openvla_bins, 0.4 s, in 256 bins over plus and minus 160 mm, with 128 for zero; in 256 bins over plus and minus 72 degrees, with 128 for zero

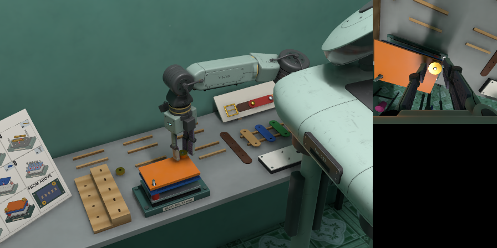R -12 82 1426, 4 83 56, 73 -41 55, 37. Base. Camera 1774, -5 -82 -57

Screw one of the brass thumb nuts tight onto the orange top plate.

128 128 128 124 58 81 80 128 128 128
